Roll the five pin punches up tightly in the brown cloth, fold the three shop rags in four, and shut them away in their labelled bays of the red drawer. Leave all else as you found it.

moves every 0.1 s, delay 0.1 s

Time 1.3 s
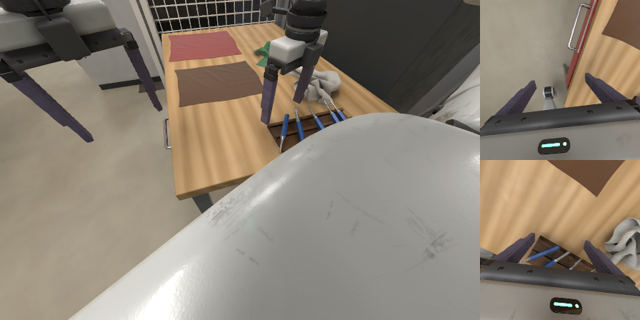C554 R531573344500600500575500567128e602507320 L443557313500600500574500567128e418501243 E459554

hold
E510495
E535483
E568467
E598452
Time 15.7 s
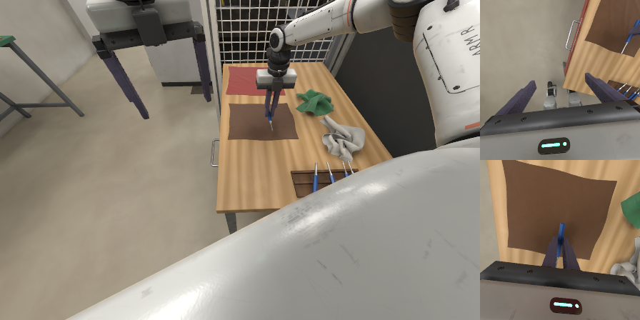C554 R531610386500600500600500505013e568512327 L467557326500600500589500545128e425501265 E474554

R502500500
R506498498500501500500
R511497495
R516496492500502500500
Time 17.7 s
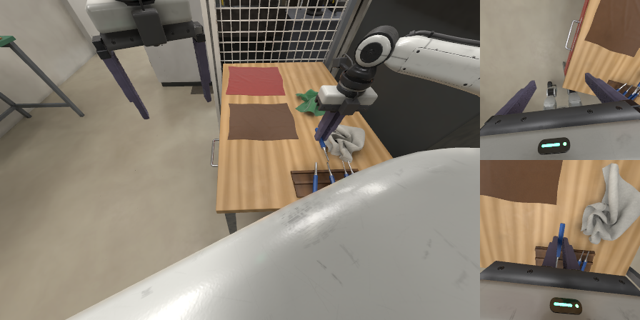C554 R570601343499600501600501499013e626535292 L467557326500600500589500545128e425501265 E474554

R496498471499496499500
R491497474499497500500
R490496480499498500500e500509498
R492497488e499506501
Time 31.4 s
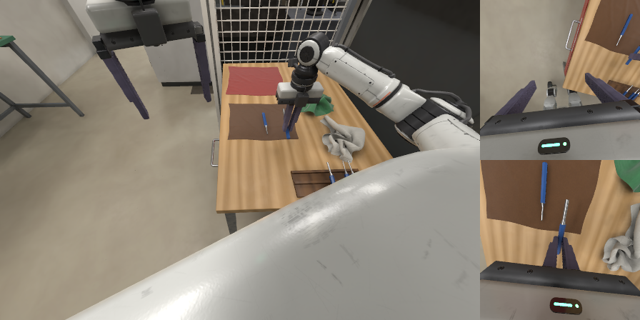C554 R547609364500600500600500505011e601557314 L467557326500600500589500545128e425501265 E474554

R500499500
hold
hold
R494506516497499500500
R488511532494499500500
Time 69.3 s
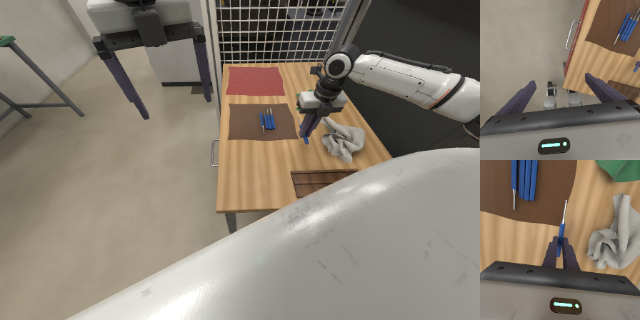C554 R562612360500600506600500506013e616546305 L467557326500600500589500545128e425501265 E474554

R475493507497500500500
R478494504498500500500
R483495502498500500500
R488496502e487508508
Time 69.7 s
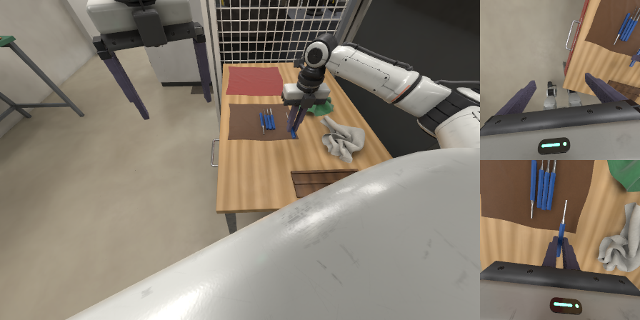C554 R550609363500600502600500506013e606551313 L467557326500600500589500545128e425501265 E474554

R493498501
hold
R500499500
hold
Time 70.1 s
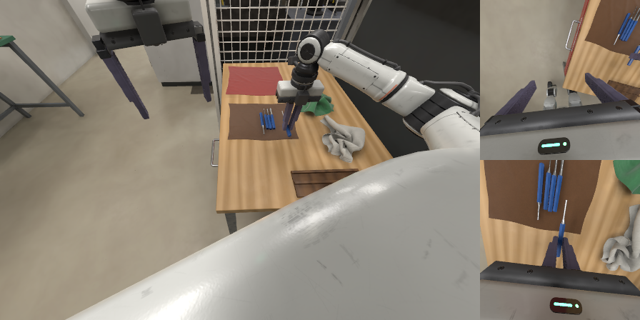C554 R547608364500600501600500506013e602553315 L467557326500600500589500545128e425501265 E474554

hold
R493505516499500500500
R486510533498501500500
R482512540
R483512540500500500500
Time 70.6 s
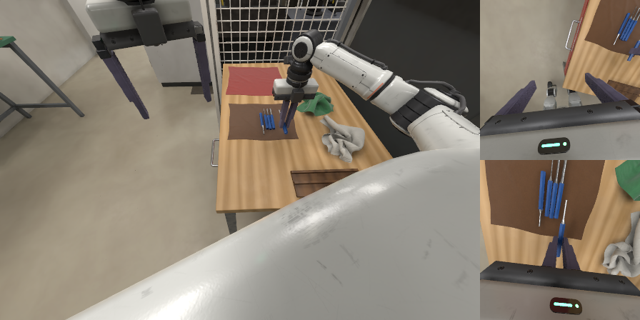C554 R544610371500600498600500505013e595554319 L467557326500600500589500545128e425501265 E474554

R484511539
R484511537500500500500
R490511525
R497511511
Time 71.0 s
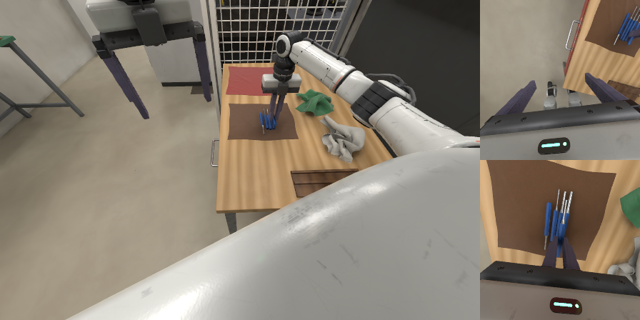C554 R536615388499600496600501505013e576554327 L467557326500600500589500545128e425501265 E474554

R500510505
R500510503
hold
R500502501
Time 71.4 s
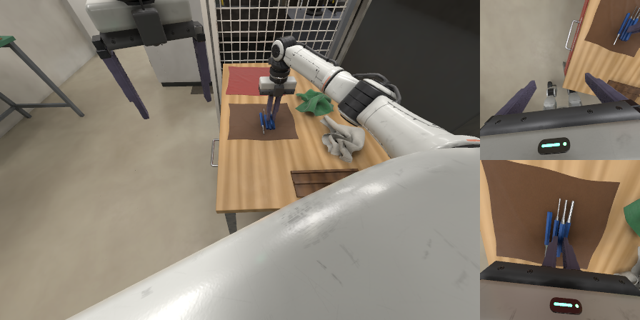C554 R535620391500600497600500505013e571555327 L467557326500600500589500545128e425501265 E474554

hold
hold
R499501500
R499502500
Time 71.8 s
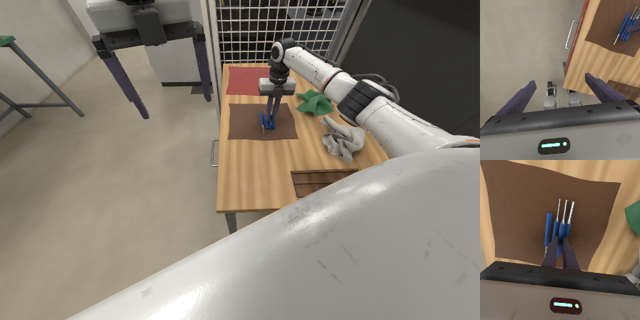C554 R535620391500600497600500505013e571555327 L467557326500600500589500545128e425501265 E474554

R500502499
hold
R500500500
hold
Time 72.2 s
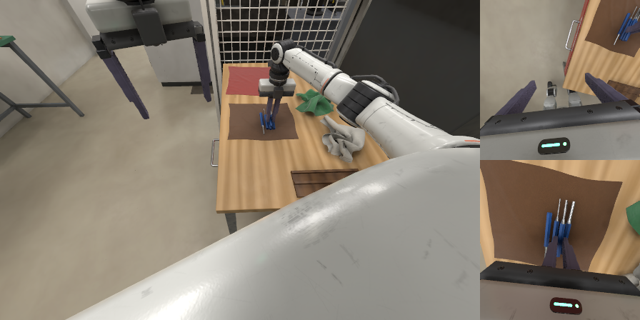C554 R535621391500600497600500505013e571555327 L467557326500600500589500545128e425501265 E474554

R499500500500500500510
R500499500500500500505
hold
hold
R500500500
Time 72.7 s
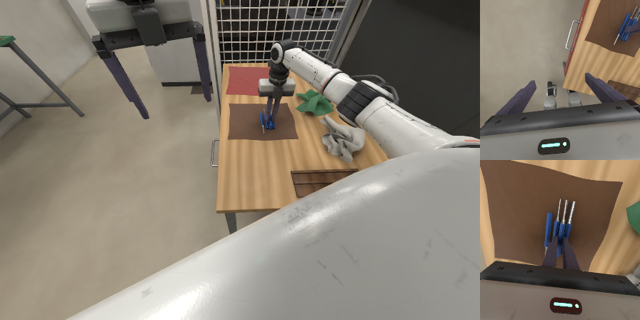C554 R535621391500600497600500505019e571555327 L467557326500600500589500545128e425501265 E474554

hold
hold
hold
hold
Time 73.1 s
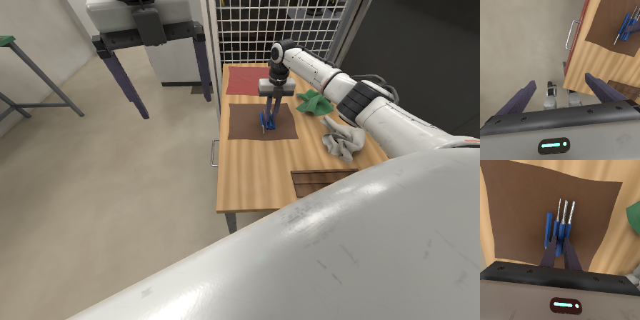C554 R535621391500600497600500505018e571555327 L467557326500600500589500545128e425501265 E474554

hold
hold
hold
R500499500
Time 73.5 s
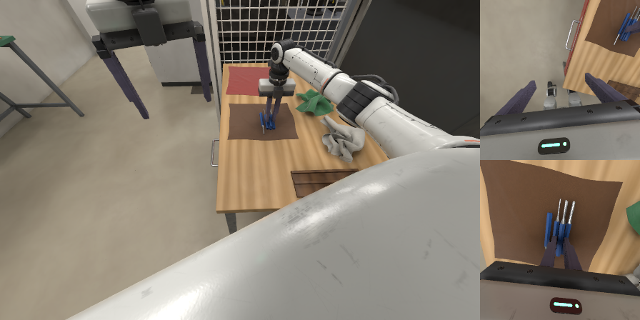C554 R535621391500600497600500505018e571555327 L467557326500600500589500545128e425501265 E474554

R500495500
R500491499
R501489499
R500489499
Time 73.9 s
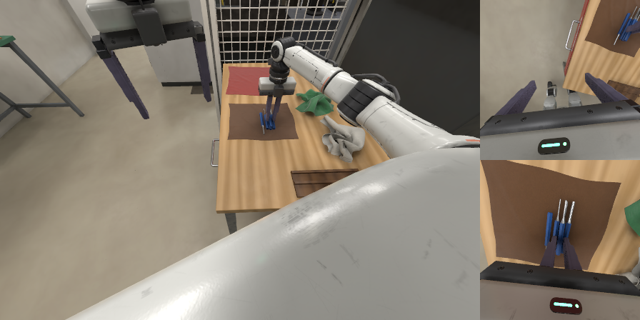C554 R535619391500600497600500505018e572555327 L467557326500600500589500545128e425501265 E474554

R500490499
R501488497500500500511
R505479486501500500500e523495496
R510470474502500500522
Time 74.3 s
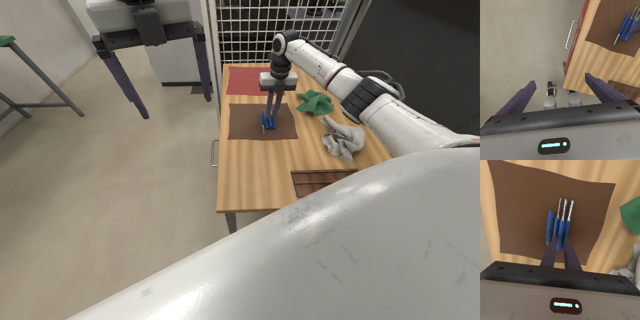C554 R536614390500600497600500505018e573553327 L467557326500600500589500545128e425501265 E474554

R513466468
R512468469500500500500
R507481481
R502494493
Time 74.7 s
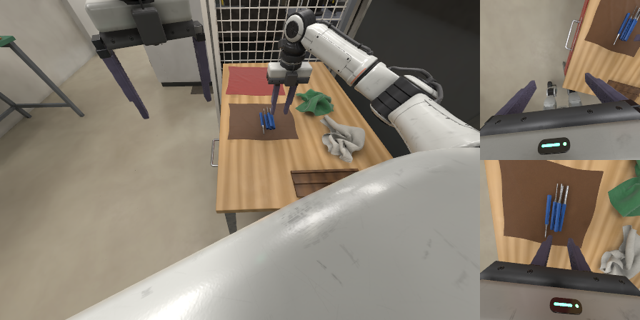C554 R540600378500600500600500505040e589551323 L467556326500600500589500545128e425501265 E474554

R500501499499500500500
R500501500
hold
E499498
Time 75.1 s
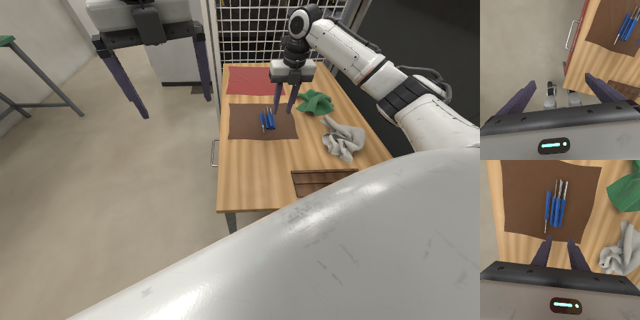C554 R541599376500600500600500505040e590551323 L467556326500600500589500545128e425501265 E474554

E490482
E473454
E453420
E436392
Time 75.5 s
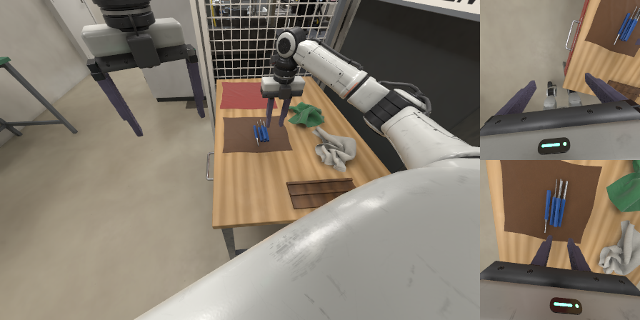C548 R531601377500600499599500512040e584553327 L461559322500600500586500551128e423504258 E470548

E427376
E427375
E436390
E453420
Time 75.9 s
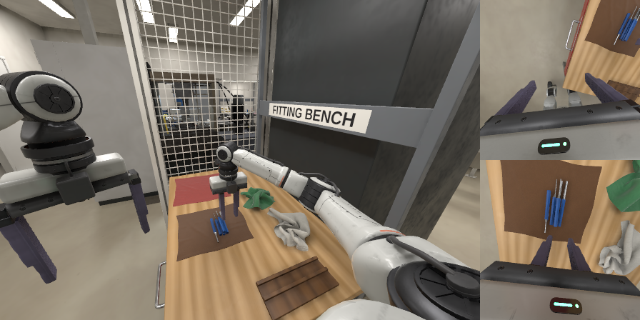C518 R486613375500600500591500541040e550565343 L435570301500600500567500574128e418515229 E453518

hold
hold
hold
hold
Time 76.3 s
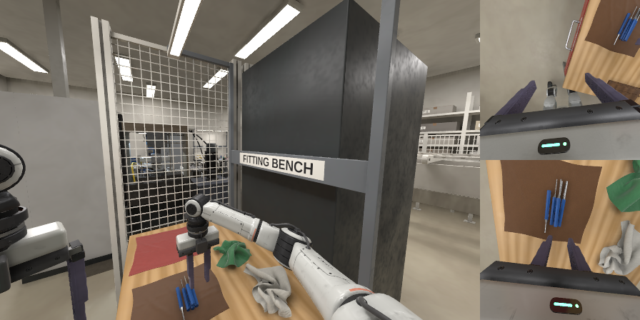C506 R467618372500600500585500552040e536570349 L426575293500600500557500582128e418520219 E446506

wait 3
E505503
E524516
E555538
E589561
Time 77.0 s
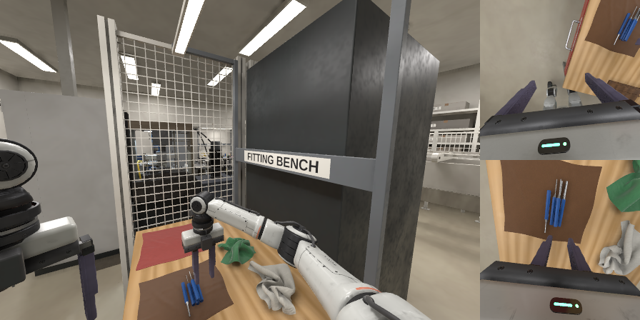C508 R475617374500600500588500547040e542569347 L430575297500600500562500579128e418520224 E449508

E617580
E632590
E632591
E618581
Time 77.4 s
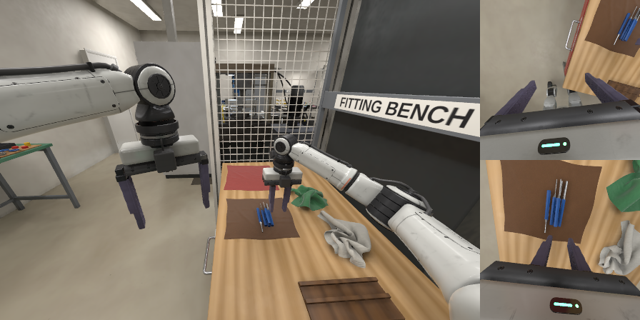C527 R549609369500600500600500500040e595561313 L472567323500600500592500540128e427511265 E477527

E590562
E554537
hold
hold
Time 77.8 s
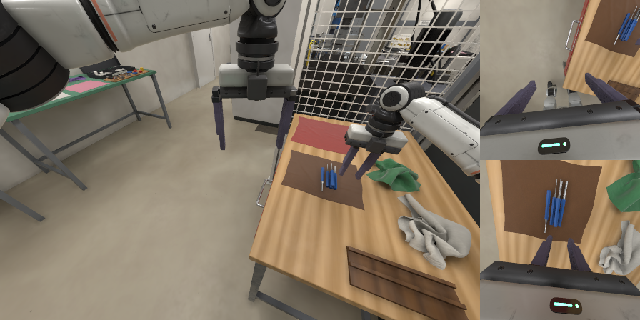C542 R598603344500600500593500463040e620555276 L510561330500600500600500503128e446506292 E499542

hold
hold
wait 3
B500500504
B500500512
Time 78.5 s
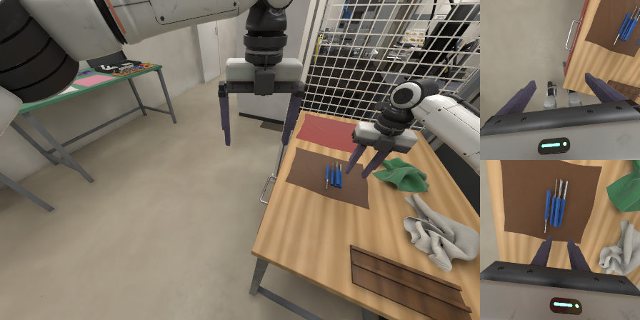C543 R600603343500600500592500461040e621555273 L512560330500600500600500501128e447505293 E500543

B500500521
R499500501 B500500530
R499500501 L499500500 B500500538
B500500545
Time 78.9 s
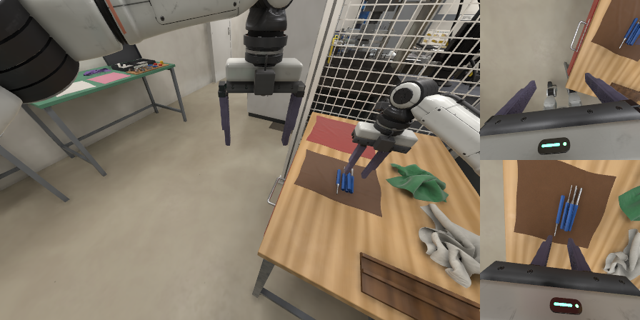C543 R600603343500600500592500461040e622555272 L512560330500600500600500501128e448505294 E500543

R499500500 L499500500 B500500552
B500500558
L499500500 B500500564
R499499500 B500500569
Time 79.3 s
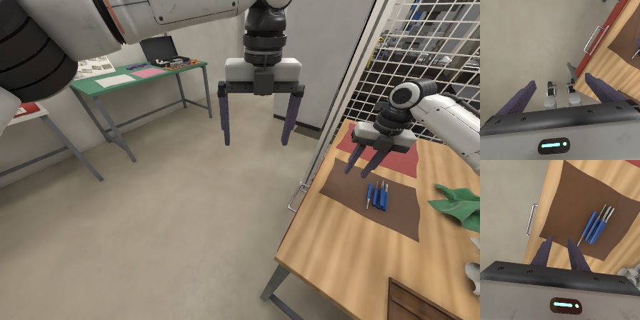C543 R600603343500600499592500461040e622555271 L511560330500600500600500501128e449505295 E500543

B500500573
B500500576
R500500501 B500500579
B500500580
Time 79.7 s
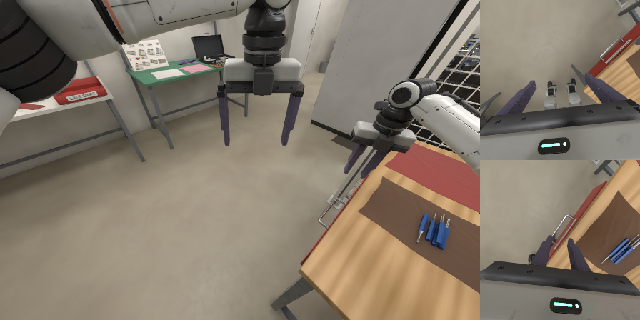C543 R600603343500600499592500461040e623555270 L511561330500600500600500501128e449505295 E500543

B500500581
B500500580
B500500578
B500500576
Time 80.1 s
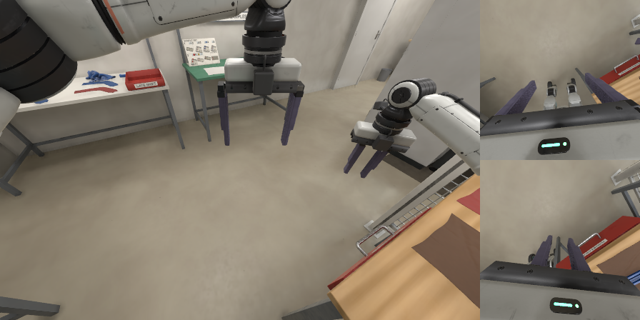C543 R600603343500600499592500461040e622555271 L511561330500600500600500501128e449505295 E500543

L500500500 B500500573
B500500569
R500500499 B500500564
B500500558
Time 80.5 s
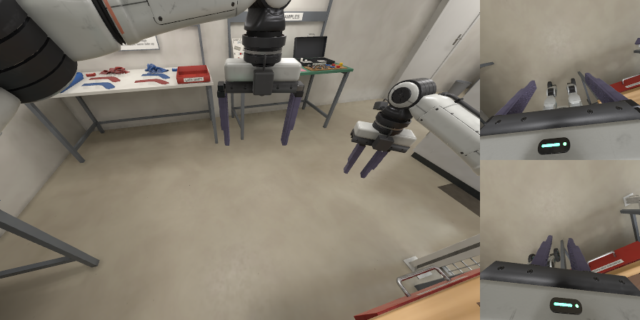C543 R600603343500600499592500461040e622555271 L511561330500600500600500501128e449505295 E500543

B500500551
R501500500 B500500544
L501500500 B500500537
B500500529
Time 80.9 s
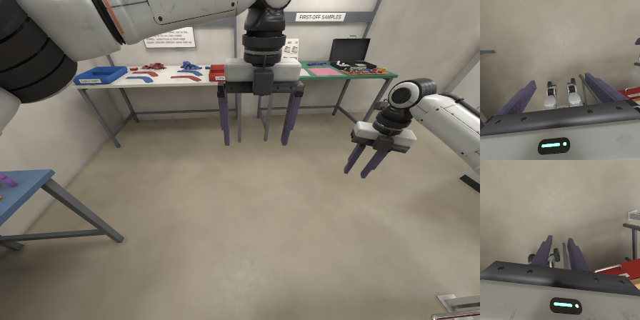C543 R600603343500600499592500461040e622555272 L511561330500600500600500501128e448505294 E500543

R501500499 B500500521
B500500512
R501500499 L501500500 B501500504
B506500500
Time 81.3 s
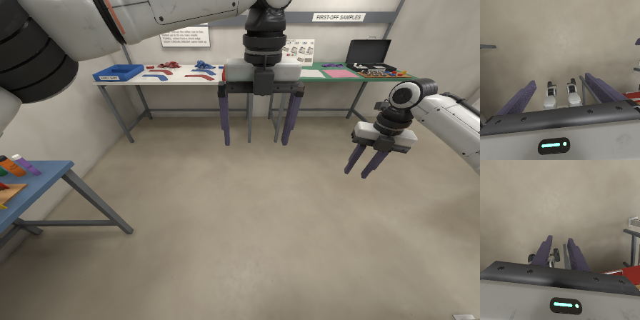C543 R600603343500600499592500461040e621555274 L512561330500600500600500501128e447505293 E500543

L501500500 B515500500
R500501502 B525500500
B534500500
B542500500
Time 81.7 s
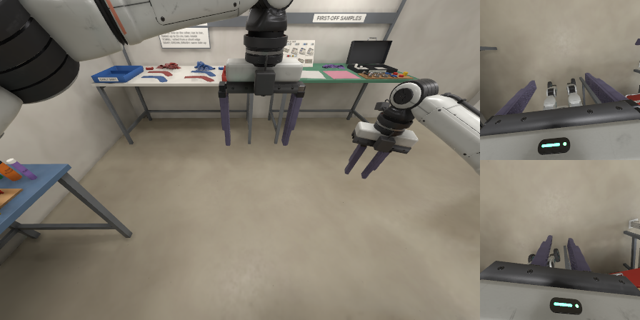C543 R600603343500600500592500461040e621555272 L512560330500600500600500501128e447505292 E500543

B549500500
B555500500
B560500500
B563500500
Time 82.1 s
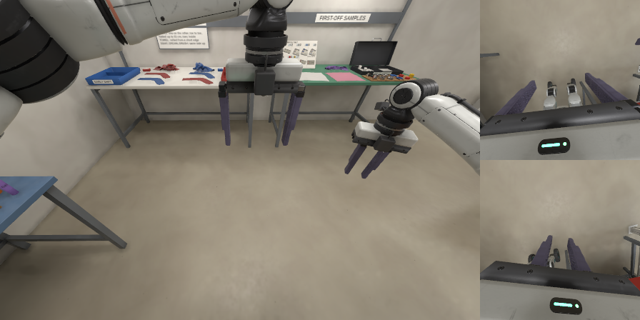C543 R600603343500600500592500461040e621555270 L512560330500600500600500501128e447505290 E500543

B566500500
B568500500
B568500500
B566500500
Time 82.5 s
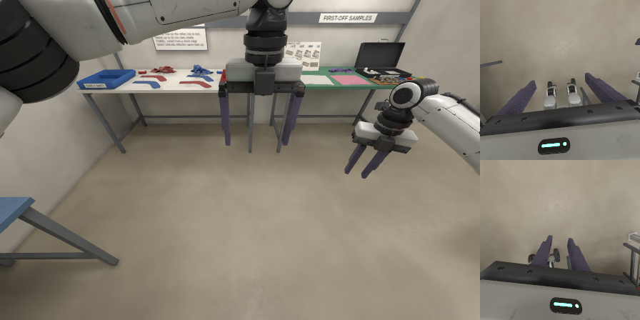C543 R600603343500600500592500461040e621555270 L512560330500600500600500501128e447505289 E500543

B563500500
B559500500
B554500500
B548500500
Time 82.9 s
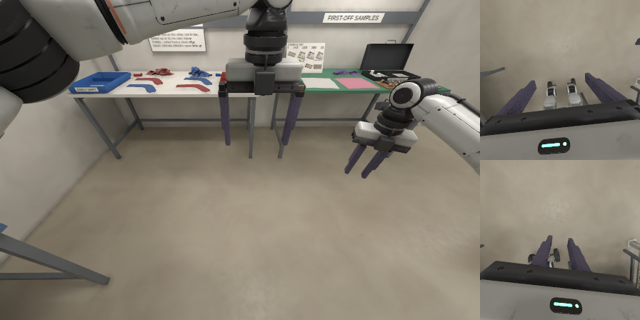C543 R600603343500600499592500461040e621555270 L512561330500600500600500501128e447505290 E500543

B540500500
B532500500
B524500500
B515500500
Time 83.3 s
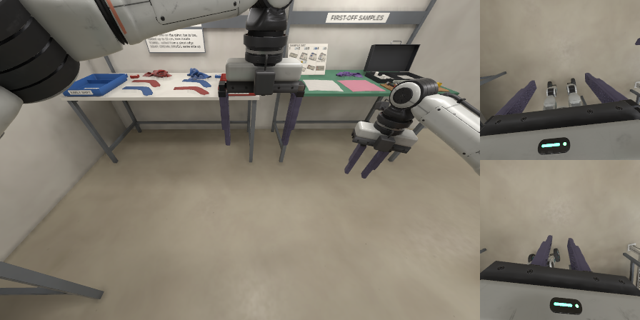C543 R600603343500600499592500461040e621555272 L512561330500600500600500501128e447505292 E500543

B506500500
B502500498
B503500495
B506500491
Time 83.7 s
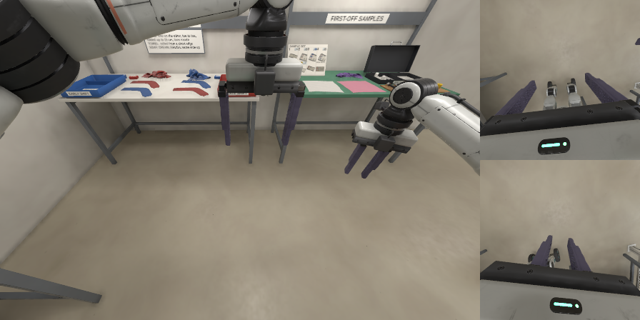C543 R600603343500600500592500461040e621555274 L512560330500600500600500501128e447506293 E500543

B509500487
B511500484
B514500480
R501500499 B516500476
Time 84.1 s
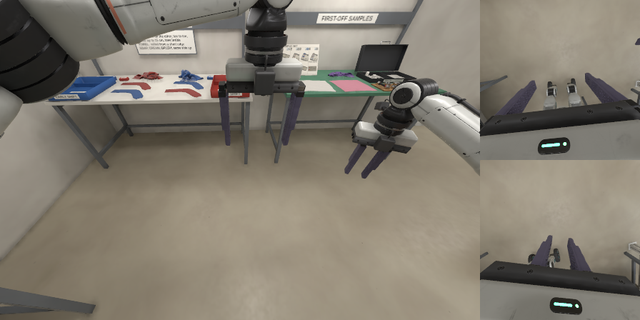C543 R600603343500600500592500461040e621555274 L512560330500600500600500501128e447505292 E500543

B518500472
L501500500 B520499469
B523499466
B525499463
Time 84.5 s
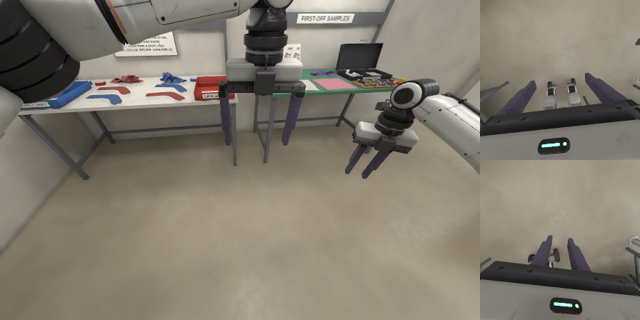C543 R601603343500600500592500461040e621555274 L512560330500600500600500501128e446505291 E500543

B527499459
B529499456
B531499453
B533498450
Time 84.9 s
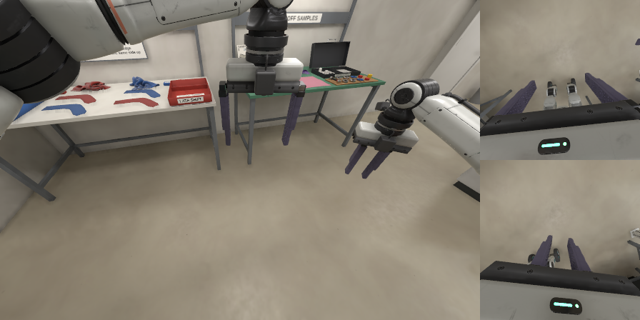C543 R600603343500600500592500461040e620555274 L512560330500600500600500501128e446505290 E500543

B535498446
R501501500 B537498443
B539498441
B541498439
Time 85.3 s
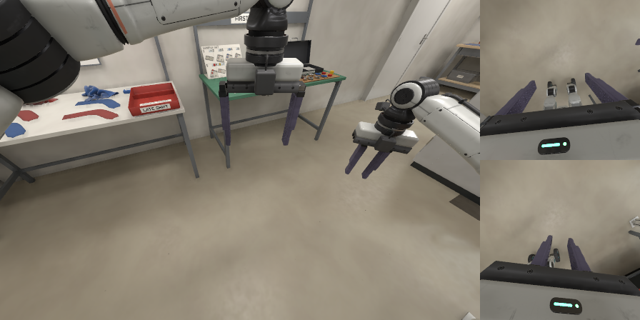C543 R601603343500600500592500461040e620555274 L512560330500600500600500501128e446505290 E500543

B542498436
L501500500 B544497433
R501500499 B546497431
B547497429
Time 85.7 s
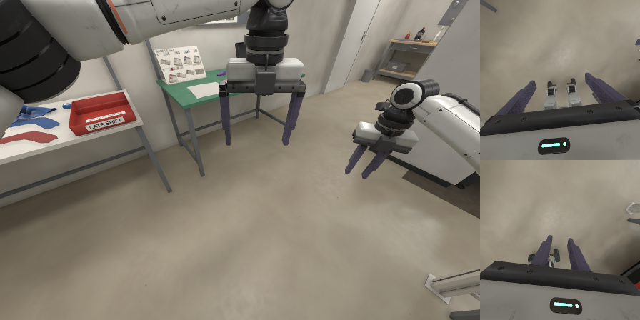C543 R601603343500600500592500461040e620555274 L512560330500600500600500501128e446505289 E500543

B548497427
B549496425
B550496423
B552496421
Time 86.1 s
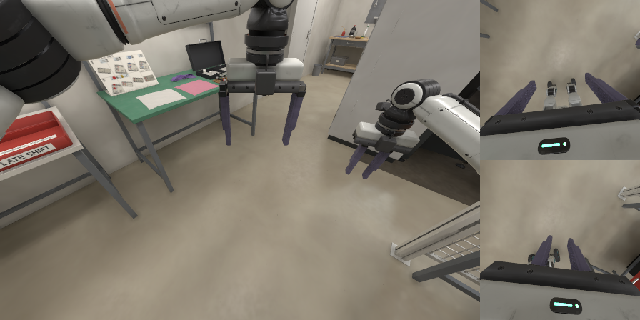C543 R601603342500600500592500461040e620555274 L512560330500600500600500501128e446505289 E500543

B553496420
B553496419
B554496418
B555496416
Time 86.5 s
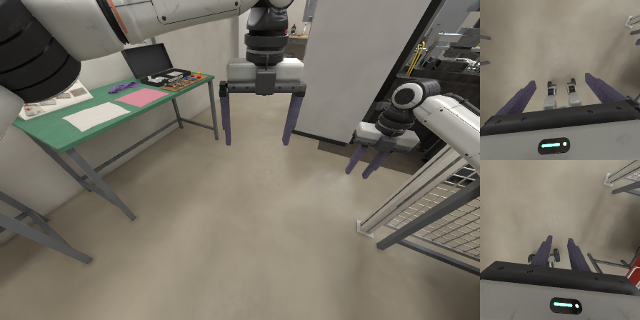C543 R601603342500600500592500461040e620555274 L512560330500600500600500501128e445505288 E500543

B555496415
B556496415
B556496415
L501500500 B556495414
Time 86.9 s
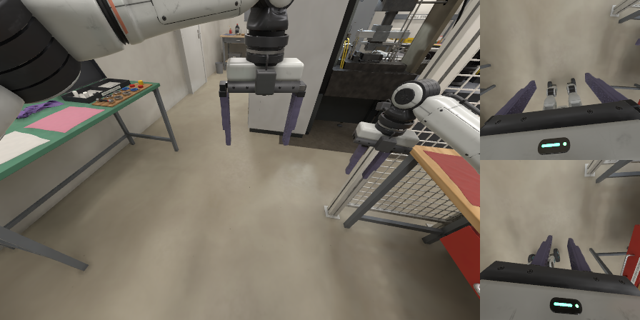C543 R601603342500600500592500461040e620555274 L512560330500600500600500501128e445505288 E500543

B556495414
B557496414
B557496414
B556495414
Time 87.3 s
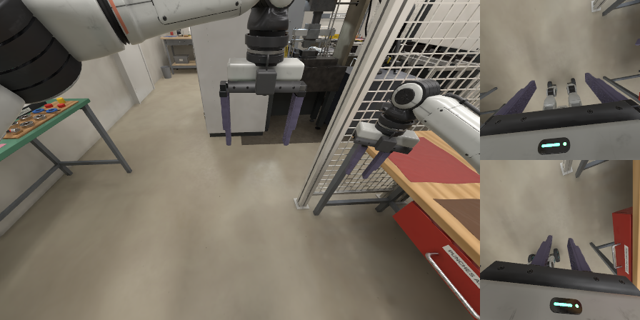C543 R601603342500600500592500461040e620555274 L512560330500600500600500501128e445505288 E500543

B556495415
B556496415
B555496416
B554496417
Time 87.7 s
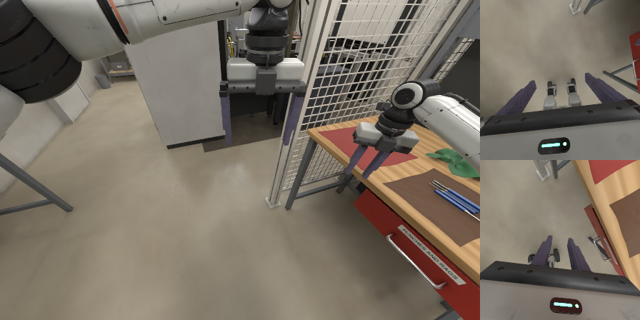C543 R601603342500600500592500461040e620555274 L512560330500600500600500501128e445505288 E500543

B554496418
B553496419
B552496420
B551496422
